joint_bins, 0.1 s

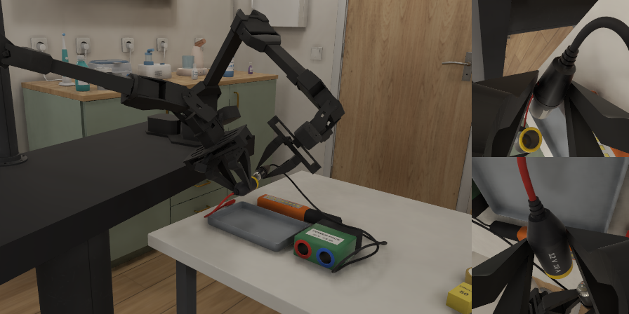R joints 63 46 62 -26 44 -14, 411 73 73, 50 30 -81, -86 7 -51, 27. L joints 22 39 82 39 89 -61, 397 196 66, -59 -44 -67, 70 13 -70, 22. Camera 783 -650 371, -45 84 -28, 88 48 3

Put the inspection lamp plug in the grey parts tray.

127 131 123 128 133 140 64 128 128 128 128 128 128 48
